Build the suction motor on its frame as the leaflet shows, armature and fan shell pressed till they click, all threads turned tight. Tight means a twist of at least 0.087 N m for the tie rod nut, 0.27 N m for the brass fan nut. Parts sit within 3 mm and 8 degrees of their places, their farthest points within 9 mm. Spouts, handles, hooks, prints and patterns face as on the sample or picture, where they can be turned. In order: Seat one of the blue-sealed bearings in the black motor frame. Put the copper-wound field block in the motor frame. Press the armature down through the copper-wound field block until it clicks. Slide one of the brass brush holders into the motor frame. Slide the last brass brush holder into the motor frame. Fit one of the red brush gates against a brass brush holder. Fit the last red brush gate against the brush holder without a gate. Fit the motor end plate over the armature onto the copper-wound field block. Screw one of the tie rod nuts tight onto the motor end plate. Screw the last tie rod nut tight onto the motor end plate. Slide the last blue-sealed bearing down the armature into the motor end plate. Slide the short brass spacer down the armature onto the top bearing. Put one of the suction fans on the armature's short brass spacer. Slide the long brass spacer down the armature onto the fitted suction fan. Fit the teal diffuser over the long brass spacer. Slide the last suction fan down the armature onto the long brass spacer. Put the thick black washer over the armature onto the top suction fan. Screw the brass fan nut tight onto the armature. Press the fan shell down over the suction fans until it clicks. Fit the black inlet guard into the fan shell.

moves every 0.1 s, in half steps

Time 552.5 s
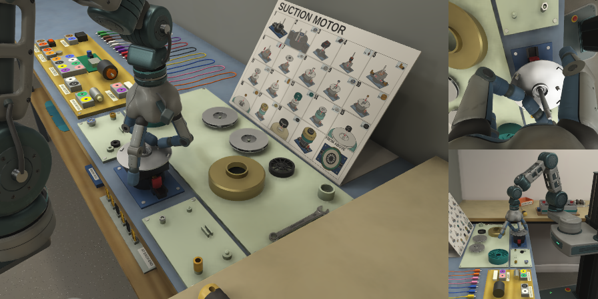C535 R467620417500600500408500540002t500490628i598500655m500511628r393500652e439511367

R500502500500546500500t500501500m500500501
R500502498500554500500t500498500m500502500
R500502498500556500500t500496500m500504500
R500502500500558500500
R500502500500552500500t500497500i502500499r499500499
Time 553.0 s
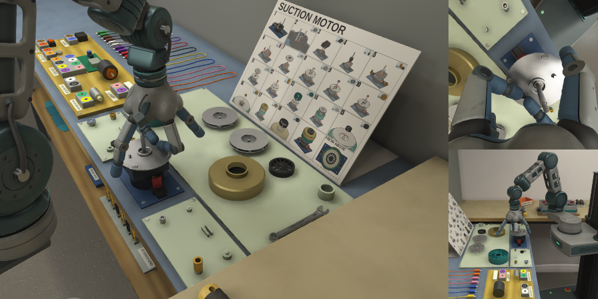C535 R467620416500600500439501579009t500486628i598500655m500514628r393500652e439511367

R500502500500532500500
R500502498
R503502486
R507500475
R519500487
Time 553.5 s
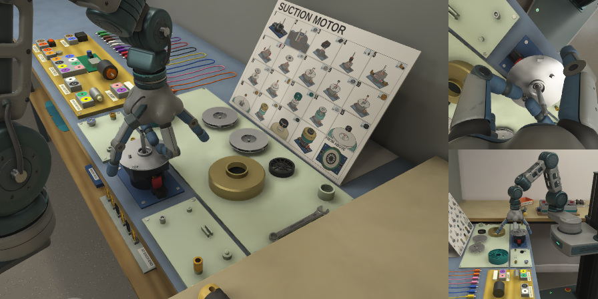C535 R467620415500600500446500584013t500485628i599500655m500517629r392500651e438510365

R529502510
R511504529500502500500m500494498
R479504533i498500501m500494498
R460500517
R463502491i494500503m500500499
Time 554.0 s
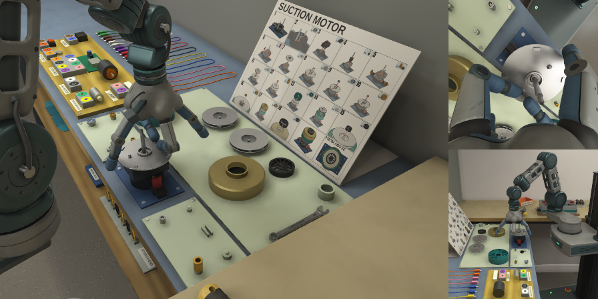C535 R466620418500600500447500585011t500483628i601500654m500513627r392500651e439511368

R487502471i496500502m500501500
R522502470t500503499i499500501
R543500488i508500496r495500496
R539500512t500501500i513500493r490500493
R516502532t500499500i513500492
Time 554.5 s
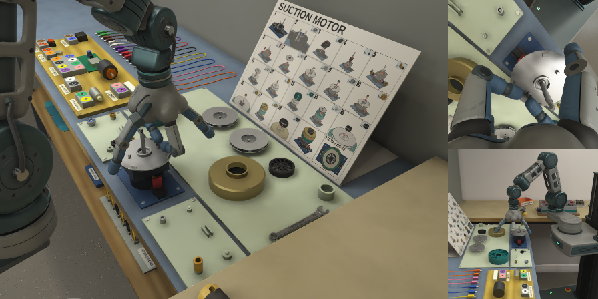C535 R470620416500600500446500584012t500486627i608500650m500517629r386500647e440510367

R480506531t500499500i505500497m500495498r494500496
R457500514i505500496m500498499
R462498486i507500495r497500498
R486502469t500504498
R521502467i504500497
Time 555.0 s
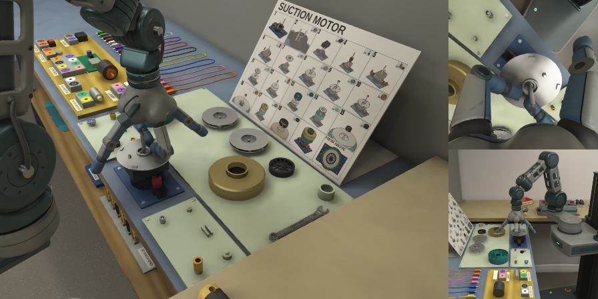C535 R465620415500600500446500584010t500485627i617500644m500514627r381500643e438510366

R543500486t500501500i503500498r498500498e511508494
R539500512i504500497r497500497e518512514
R516502534e510512524
R481506533m500495498
R457500512i501500499
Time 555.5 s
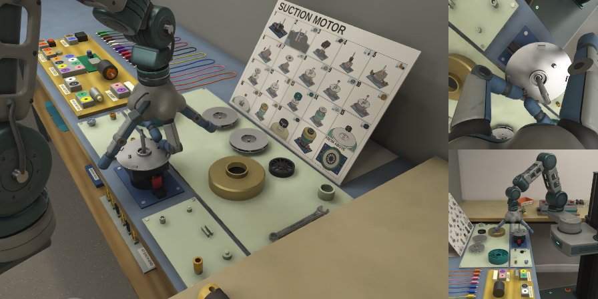C535 R468620419501600500447501585012t500484629i621500641m500514627r378500640e440512369

R462498486i502500498m500499500r499500499
R485502471r499500499
R522502470i501500499m500501500
R543500486i501500499r499500499
R539500512r499500499
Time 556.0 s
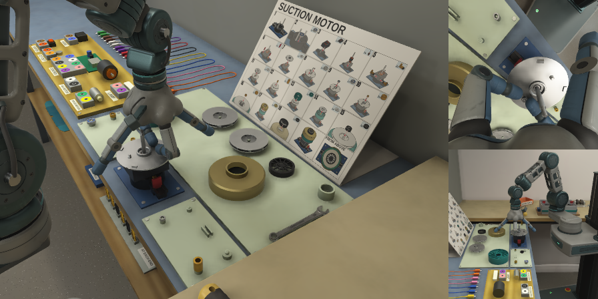C535 R468620415501600501446500584014t500486627i623500639m500519629r377500639e438511365

R516502532m500495497
R479504533m500495498
R457498514
R462500487m500499500
R486502469
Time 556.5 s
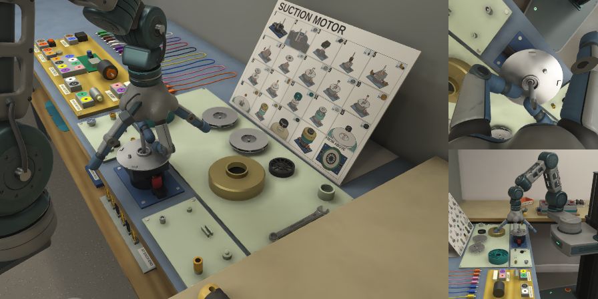C535 R465620417500600500447500584011t500483628i623500638m500514627r376500638e438510367

R523502468m500501501
R543500486
R538500513
R520502534m500495498
R479506533m500495497
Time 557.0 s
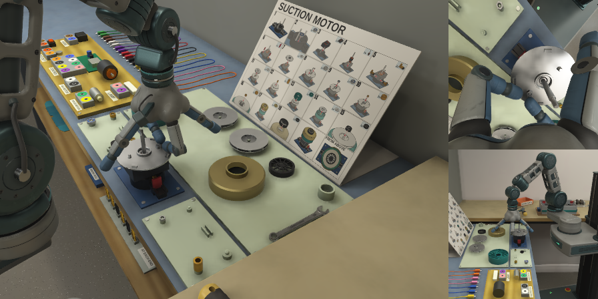C535 R469620418500600500446500584011t500486628i624500638m500515628r376500638e440511368

R457500514
R462498486m500500499
R486502469
R523502468
R543502486
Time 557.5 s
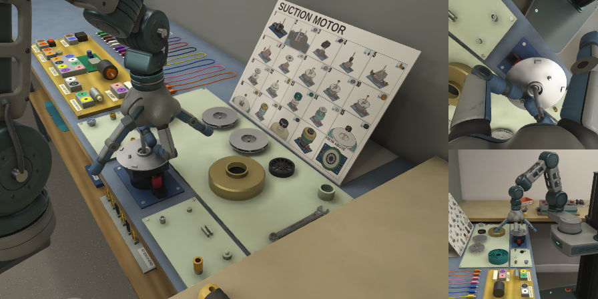C535 R466620413499600500445500584013t500486628i624500638m500517628r376500638e438510365

R538500513m500499500
R519502536
R481504533m500494498
R457498514m500498499
R462498486
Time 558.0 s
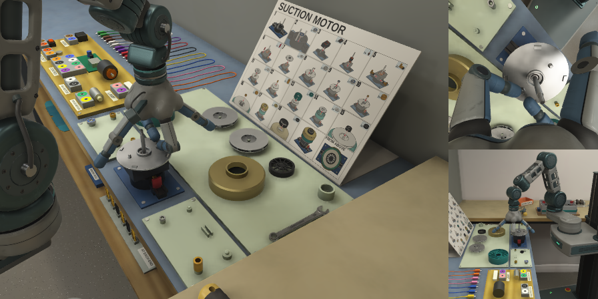C535 R466620418500600500447500585012t500483629i624500638m500514627r376500638e439510369

R486502469
R521502467t500503498
R543500486t500501499
R538500513
R519502536e514510523
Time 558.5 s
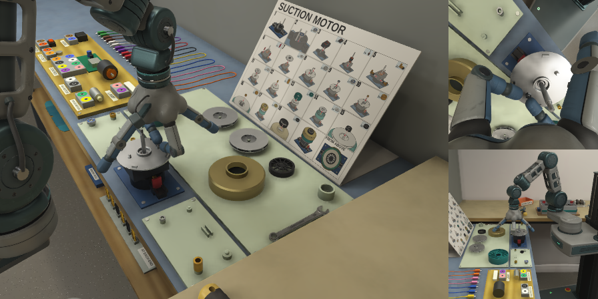C535 R470620416500600500446500584012t500486627i624500638m500517629r376500638e440510367

R479506533m500494497e498510520
R457498512m500498499
R462498486
R487502471
R523502468
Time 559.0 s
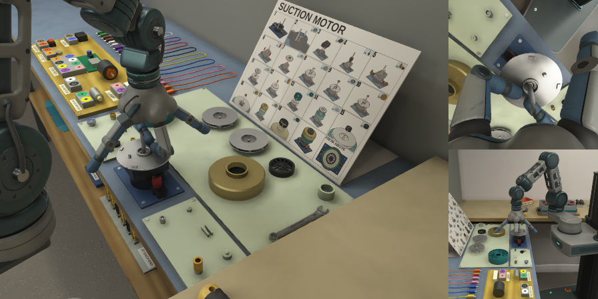C535 R465620415500600500446500584009t500486627i624500638m500514627r376500638e438510366

R543500486
R539500512
R520502534
R479504533m500494497
R457498514m500497498
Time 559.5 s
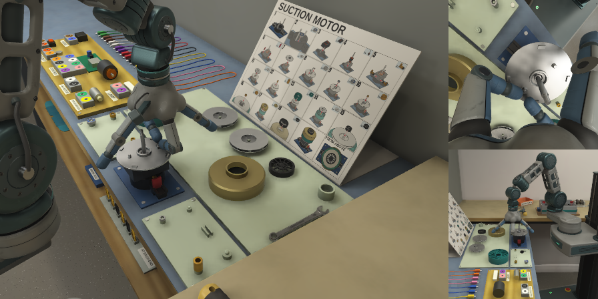C535 R468620419501600500447501585012t500483628i624500638m500514628r376500638e440511369

R461500490m500500499
R483502484m500501500
R516500493
R525500497
R515500499
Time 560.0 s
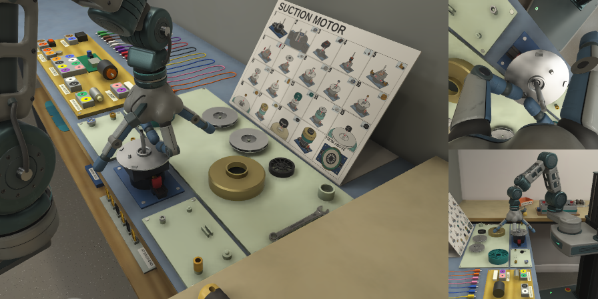C535 R467620416500600500446500584010t500486627i624500638m500514627r376500638e439510367

hold
hold
R501500484
R505500474
R518500489
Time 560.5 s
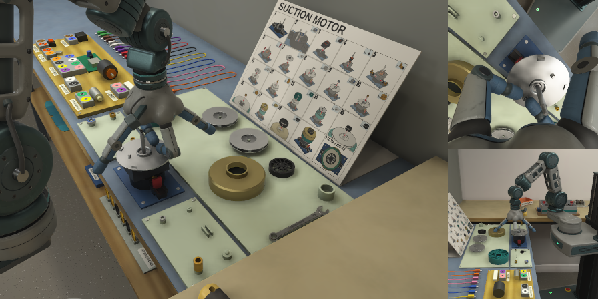C535 R468620414500600500446500584014t500486627i624500638m500519630r376500638e438510365

R527504509m500496498
R509504526
R477504532m500494497
R457500514m500498499
R462500487
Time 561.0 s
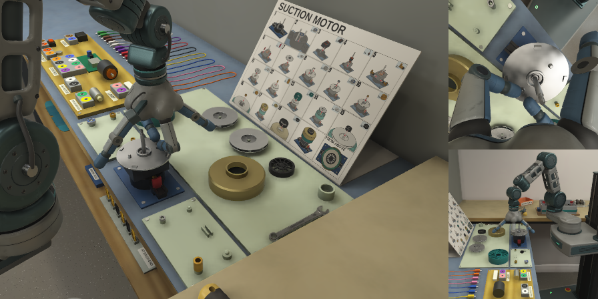C535 R467620419501600500447501585012t500482629i624500638m500514627r376500638e439511369

R484502468m500501500
R522502468
R543500486t500501500
R538500513
R519500536m500495498
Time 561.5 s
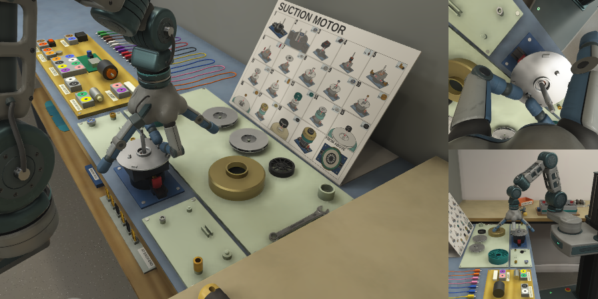C535 R470620416500600500446500584013t500486627i624500638m500518629r376500638e440510367

R479504533t500499500m500494497
R455498512m500497499
R462500486m500499500
R487502471t500504498m500501500
R524500468
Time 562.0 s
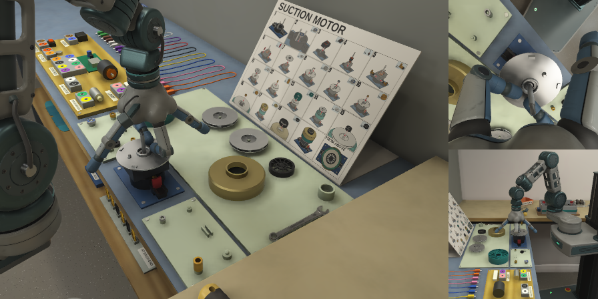C535 R465620415500600500446500584010t500485627i624500638m500514627r376500638e438510366

R544500484t500501500
R539500512e518512514
R518502534m500495497e510512524
R477504532m500494497e498506520
R457500514m500497499
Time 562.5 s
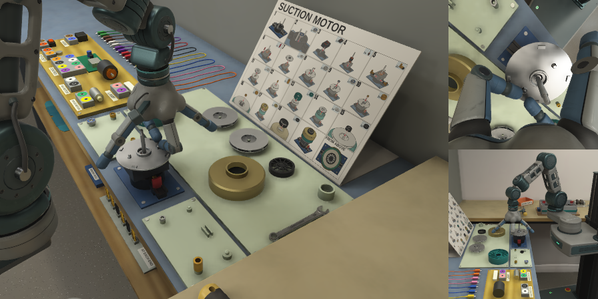C535 R468620419500600500446500584011t500485628i624500638m500515627r376500638e440511369

R462500487m500499500
R487502471t500503498m500501500
R523502468t500503498
R543500486t500501499
R538498513
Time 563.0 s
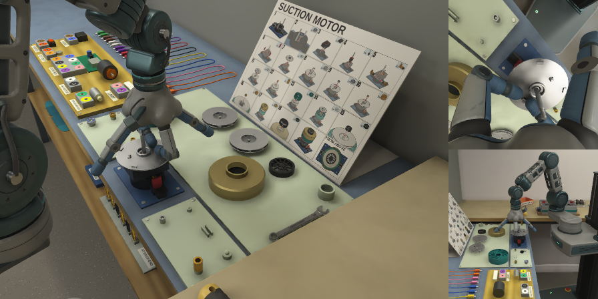C535 R468620414500600500445500584015t500486627i624500638m500520630r376500638e438510365

R519500536m500495498
R479504535m500494497
R457500512m500497499
R462500486m500499500
R484502468m500501500
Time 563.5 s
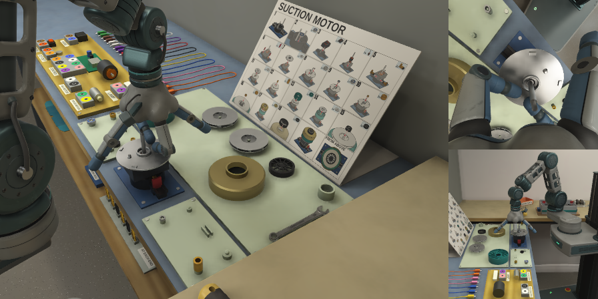C535 R464620417500600500446500584010t500484628i624500638m500514627r376500638e438510367

R523500468
R544500484
R538500513
R516502534m500494497
R477502532m500494497
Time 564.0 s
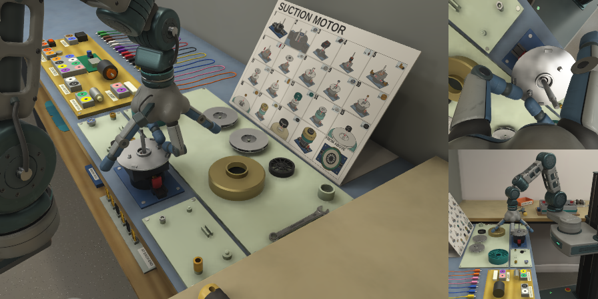C535 R469621418500600500446500584011t500486627i624500638m500515628r376500638e440511368

R455498514m500497499
R462500487m500499500
R484504468m500501500
R523500468m500501500
R543500486
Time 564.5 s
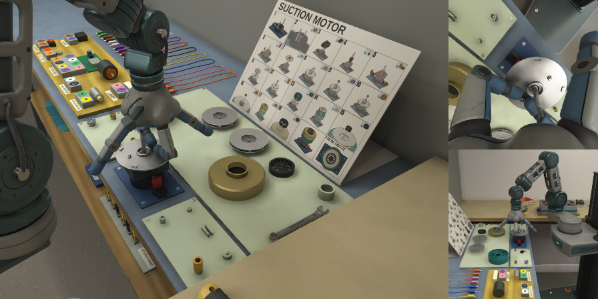C535 R467620414500600500445500584013t500486627i624500638m500518630r376500638e438510365

R538500513
R514502531m500494496
R477502532m500494496
R457498514m500498499
R462500486
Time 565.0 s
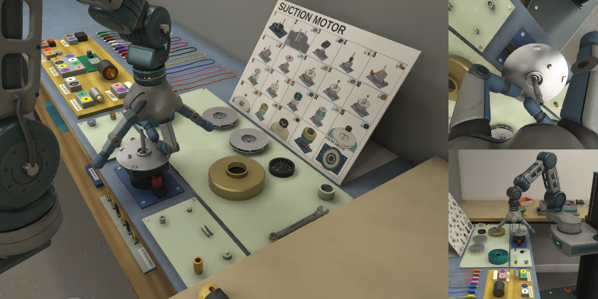C535 R467620419501600500447501585013t500482630i624500638m500514627r376500638e439510369

R487502471
R523500468e496506477
R543500486e511512496
R539500512
R514502531m500494496
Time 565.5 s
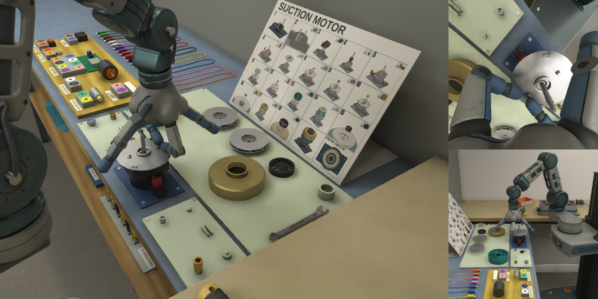C535 R470620416500600500446500584013t500486627i624500638m500518629r376500638e440511367

R477504532m500494496
R455498514m500498498
R461498488m500499500
R489502471m500501501
R523502468t500504498
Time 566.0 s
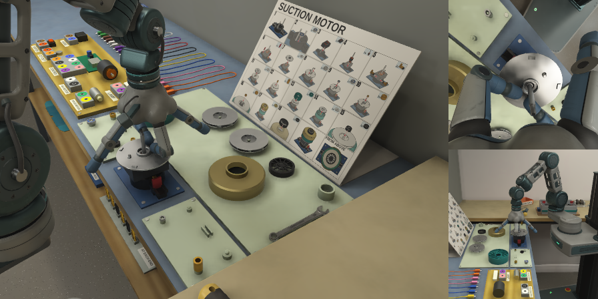C535 R464620416500600500446500584010t500485628i624500638m500514627r376500638e438510366

R543500486t500501500
R539500512
R521500537t500499500m500496498
R499500547m500494497
R470504521
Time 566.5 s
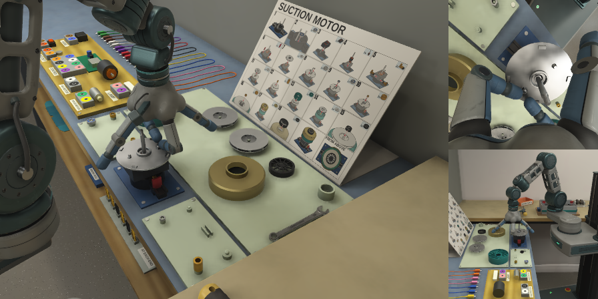C535 R468621419501600500446501584012t500483629i624500638m500514627r376500638e440511369

R461500488m500499500
R486500469t500503498
R523500468t500504498m500501500
R543500486t500501500m500501500
R538500513
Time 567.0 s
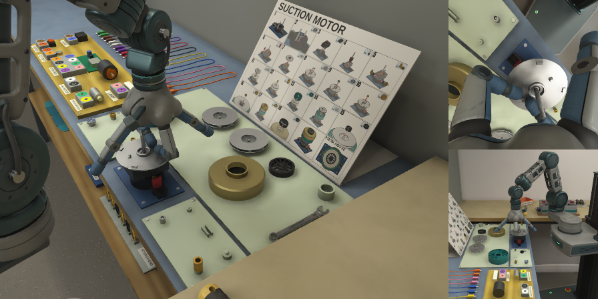C535 R467620413499600500445500584013t500486627i624500638m500518629r376500638e439510365

R521502537m500496498
R483504535m500494497
R457498514m500497499
R461498488m500499500
R479504480t500504497m500501500
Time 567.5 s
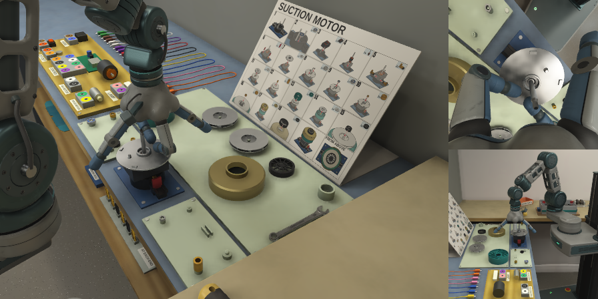C535 R464620417500600500446500584011t500483629i624500638m500514627r376500638e438510368

R514502490500492500500t500504497m500501500
R525502497500458500500
R513502498500418500500
R500500500500396500500t500500501
R500500500500400500500
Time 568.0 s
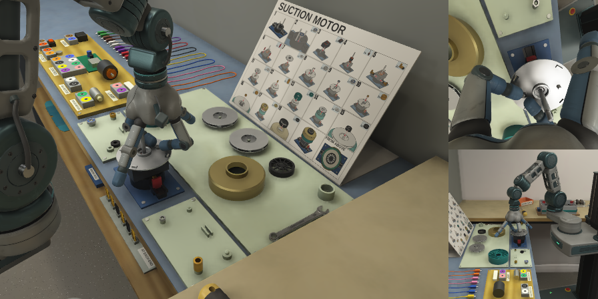C535 R467621417500600500408500539009t500486627i624500638m500515627r376500638e439510368

R500500500500436500500
hold
hold
hold
Rt500505500m500495500
R502502500
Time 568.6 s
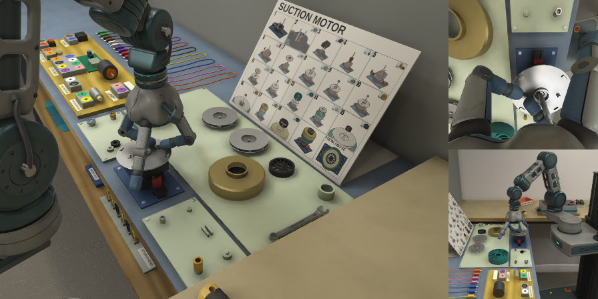C535 R467621417500600500402500522005t500488628i624500638m500513627r376500638e439510368

Rt500505500m500495500
Rt500500499m500500499
Rt500502497i498500502m500496496r502500502
Ri497500503r503500503
Ri496500504
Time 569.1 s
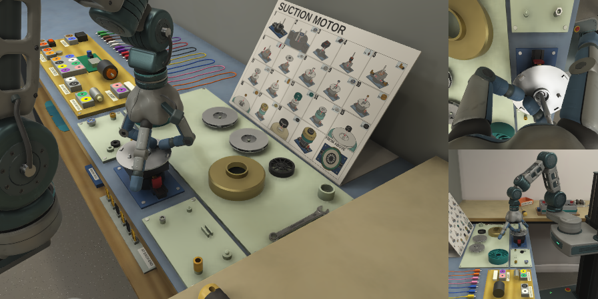C535 R467621417500600500402500522003t500490627i622500640m500512627r378500640e440510368

Ri496500503m500495497
Rt500503498i498500501m500495496
Ri499500501m500494496r501500501
Ri497500503m500494495
hold
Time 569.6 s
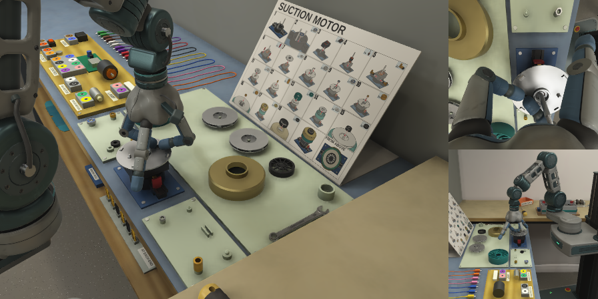C535 R467621417500600500402500522003t500490627i619500643m500512627r380500642e440510368

Rt500504497i498500502m500493494r502500501
Ri501500499m500492494
Rt500505496m500491493r502500502
Ri501500499r506500504
hold
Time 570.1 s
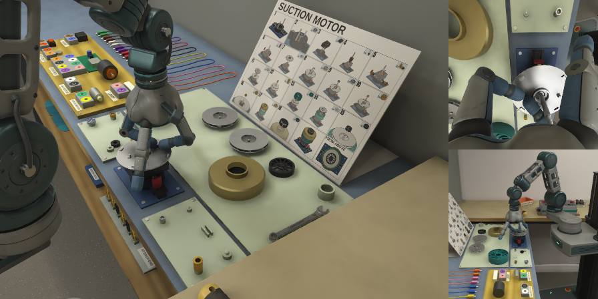C535 R467621417500600500402500522003t500490627i618500644m500512628r383500644e440510368

Rm500490491r504500503
Rt500506495i497500502r503500502
Ri496500503m500489490
Ri495500503r503500502
Rt500507494i495500503m500488489
Ri495500503
hold
Rt500508493i497500502m500487487r502500501
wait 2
Rt500508492i498500501m500486486r502500501
hold
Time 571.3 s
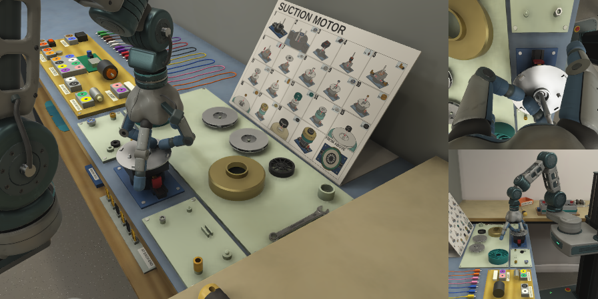C535 R467621417500600500402500522003t500490627i607500650m500512627r392500650e440510368

Rt500509492i498500502m500485485r502500502
hold
Rt500509491i498500501m500484484r502500502
hold
Rt500510490m500483482r501500500
Ri498500501
hold
Rt500510491i510500493m500482481r490500493
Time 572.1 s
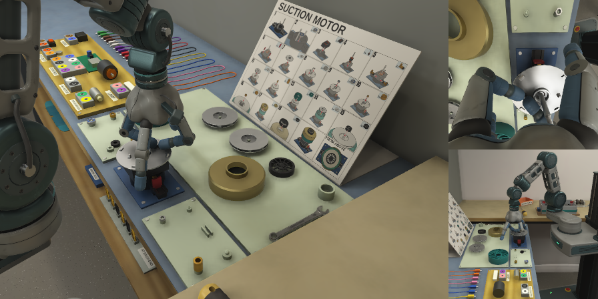C535 R467621417500600500402500522003t500490627i604500652m500512628r395500652e440510368

Ri518500487r483500488
Ri518500487r483500487
Ri514500489r487500489
Ri508500493
hold
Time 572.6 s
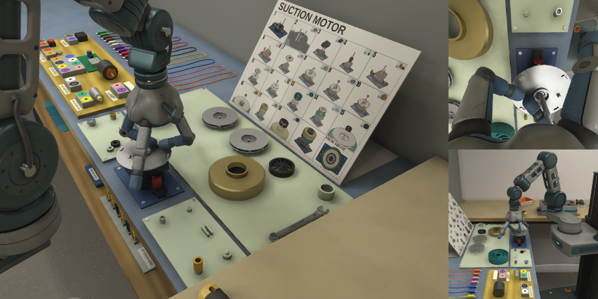C535 R467621417500600500402500522003t500490628i625500637m500512628r375500637e440510368

hold
hold
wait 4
R500502500500520500500e500504498
R500502500500538500500
R500502500500546500500
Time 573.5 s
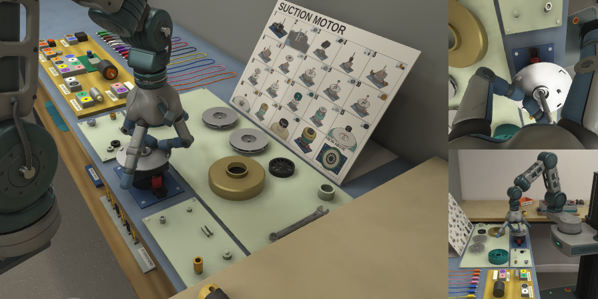C535 R467621417500600500408500539002t500490628i626500635m500511627r374500636e439510367

R500502500500544500500
R500502500500530500500
hold
hold
hold
R500502500500502500500
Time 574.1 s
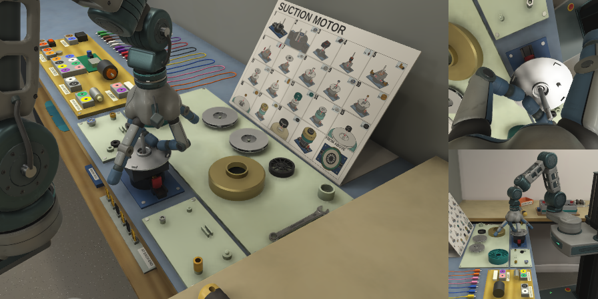C535 R467621417501600500416501554002t500490628i626500635m500511627r374500636e439510368

R500502500500518500500
R500502500500536500500
R500502500500546502500
R500502500500546502500
R500502500500530500500
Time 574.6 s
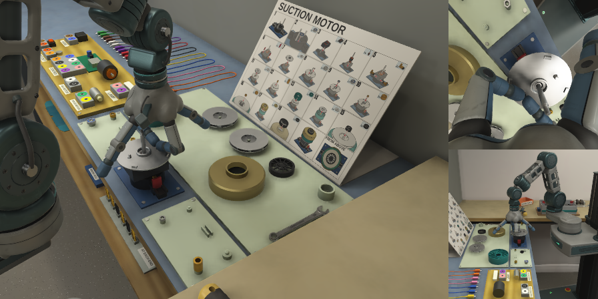C535 R467621417500600500435500576002t500490628i626500635m500511627r374500636e439510368

hold
hold
hold
R500502500500518500500
R500502500500538500500
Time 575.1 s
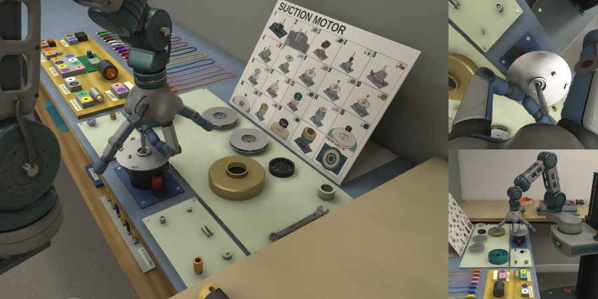C535 R467621417501600500440501580002t500490628i626500635m500511627r374500636e439510368

R500502500500548500500
R500502500500546500500
R500502500500528500500e499506496
hold
R500502500502502502500
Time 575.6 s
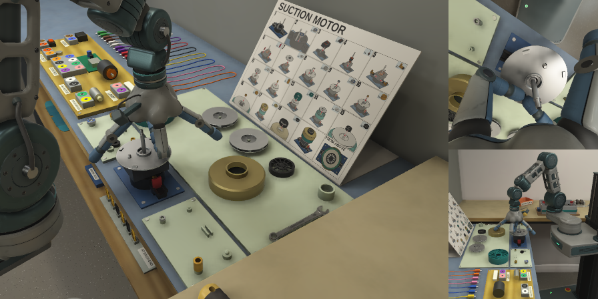C535 R467621417501600499469501595002t500490628i626500635m500511627r374500636e439511367

hold
R500502500500502500500
hold
hold
hold
